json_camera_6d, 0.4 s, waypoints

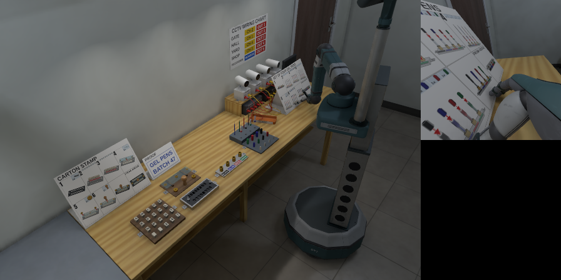R 695 -302 2384, -52 22 82, 71 -42 56, 95, tips 16 -9 123, 21 95 127, 4 106 125. Base. Camera 1243, -6 -80 -59
{"arm": {"position": [0.695, -0.302, 2.384], "rotation": [-0.472, -0.879, -0.068, 0.708, -0.424, 0.564], "gripper": 0.095, "thumb": [0.016, -0.009, 0.123], "index": [0.021, 0.095, 0.127], "middle": [0.004, 0.106, 0.125]}, "base": [0.000, 0.000, 0.000]}

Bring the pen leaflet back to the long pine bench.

{"arm": {"position": [0.696, -0.303, 2.386], "rotation": [-0.473, -0.878, -0.067, 0.710, -0.425, 0.561], "gripper": 0.096, "thumb": [0.017, -0.007, 0.123], "index": [0.021, 0.102, 0.125], "middle": [0.004, 0.106, 0.126]}, "base": [0.000, 0.000, 0.000]}
